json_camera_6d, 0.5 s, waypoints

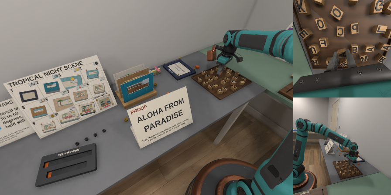R 492 -175 934, 5 68 73, -74 51 -43, 24. Base. Camera 632, -6 -68 -73
{"arm": {"position": [0.492, -0.175, 0.934], "rotation": [0.666, 0.522, -0.533, -0.744, 0.512, -0.429], "gripper": 0.024}, "base": [0.000, 0.000, 0.000]}

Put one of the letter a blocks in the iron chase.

{"arm": {"position": [0.396, -0.156, 0.867], "rotation": [0.711, 0.509, -0.485, -0.703, 0.530, -0.475], "gripper": 0.000}, "base": [0.000, 0.000, 0.000]}
